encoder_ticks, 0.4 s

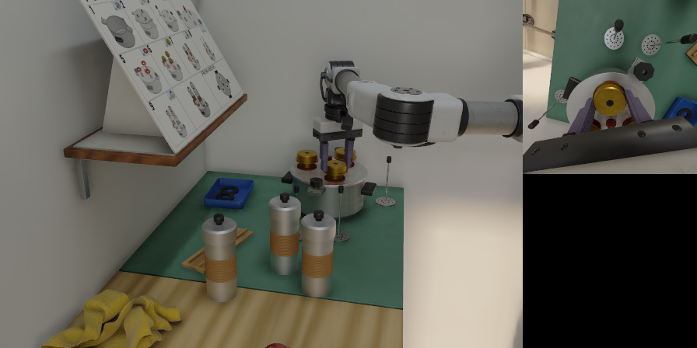R joints -36 94 90 102 87 89 164, 730 -133 145, 1 0 -100, 77 63 0, 52. Torso joints 669. Base. Camera 466 1092 633, 33 -86 -38, -94 -35 -1
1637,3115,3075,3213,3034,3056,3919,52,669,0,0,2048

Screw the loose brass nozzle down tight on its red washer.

1635,3115,3075,3214,3034,3056,3926,67,669,0,0,2048
